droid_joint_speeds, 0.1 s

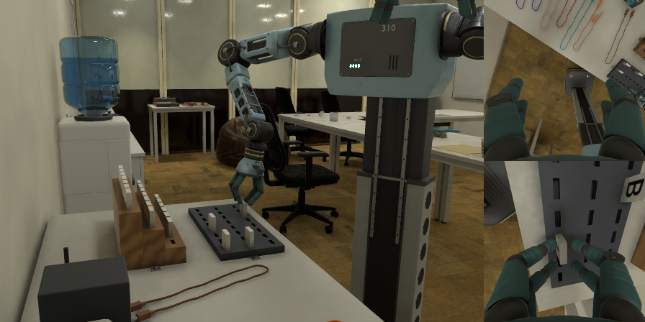R joints -12 88 -58 128 12 -48 111, 210 -361 73, 19 -12 -97, 83 -51 22, 19, tips 19 -17 131, 19 18 131, -19 18 131, -19 -18 131. L joints 138 36 -122 78 -54 98 -57, 503 233 562, 0 0 -100, 0 -100 0, 112, tips 19 66 131, 19 -66 131, -19 -66 131, -19 66 131. Torso joints 822. Base. Camera 1219 461 468, -76 -62 -20, -64 77 1

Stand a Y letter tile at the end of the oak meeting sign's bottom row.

[0.00, -0.06, 0.00, -0.06, -0.01, 0.01, -0.02, 0.90, 0.000, 0.000, 0.000, 0.000, 0.000, 0.000, 0.000, 0.000, 0.000, 0.000, 0.000, 0.000, 0.00, 0.00, 0.00, 0.00, 0.00, 0.00, 0.00, 0.00, 0.000, 0.000, 0.000, 0.000, 0.000, 0.000, 0.000, 0.000, 0.000, 0.000, 0.000, 0.000, 0.000, 0.000, 0.000, 0.00]
